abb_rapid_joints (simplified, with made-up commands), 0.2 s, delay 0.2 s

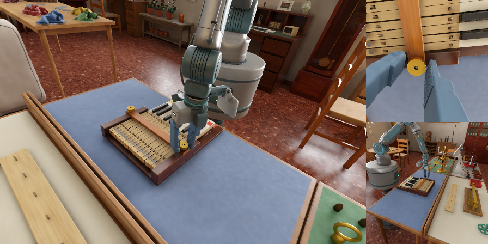R joints -1 42 115 0 21 -48, 518 10 801, 1 0 -100, -76 65 -1, 36. Torso joints 183. Base. Camera 920 119 1196, -76 -25 -60, -39 92 10
MoveAbsJ [-1.3,42.5,115.2,-0.2,21.5,-47.9], v10, fine, tool0;
g_MoveTo 36.0;
Set_torso [183.4];
Set_base [0.0,0.0,0.0];

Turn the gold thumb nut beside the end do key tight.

MoveAbsJ [-0.8,42.7,114.9,-0.2,21.7,-54.2], v10, fine, tool0;
Set_base [0.1,0.0,0.0];
